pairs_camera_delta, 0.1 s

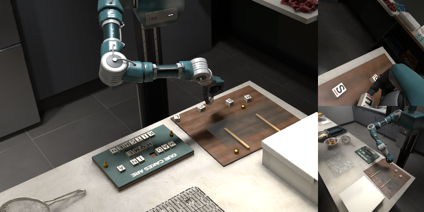R 208 -32 2082, 8 82 57, 54 -51 67, 13, tips 15 26 124, 16 64 125, 6 44 65, -9 41 58, -21 40 52. Base. Camera 1268, -7 -82 -57

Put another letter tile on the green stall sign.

position x=-38 y=+27 z=-32 rotation rx=-0.8 ry=-9.3 rz=-5.9 grip=-13 thumb thumb_x=+1 thumb_y=+12 thumb_z=-3 index index_x=+2 index_y=-12 index_z=-3 middle middle_x=+0 middle_y=+1 middle_z=-1 ring ring_x=-1 ring_y=+0 ring_z=-1 little little_x=+0 little_y=+0 little_z=+0 | base forward=+0 left=+0 turn_left=+0.0
